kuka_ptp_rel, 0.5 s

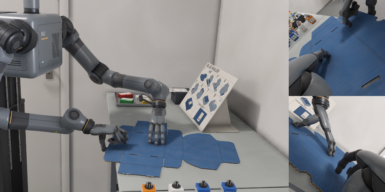R joints -26 11 -36 107 -52 -22 53, 442 -65 1, 46 10 -88, 86 19 47, 37, tips 17 10 114, 27 83 115, 6 44 75, -13 40 67. L joints 29 25 -31 80 64 -72 -54, 570 97 -6, 0 3 -100, -14 99 3, 96, tips 20 38 106, 33 -138 99, 6 -150 101, -22 -142 99. Torso joints 746. Base. Camera 763 -1369 600, -16 95 -27, 98 18 5

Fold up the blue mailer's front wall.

R: PTP_REL {A1 0.38, A2 -0.25, A3 0.07, A4 -0.51, A5 -0.78, A6 0.02, A7 0.71}
L: PTP_REL {A1 -0.09, A2 0.02, A3 0.00, A4 -0.01, A5 0.01, A6 0.06, A7 -0.08}
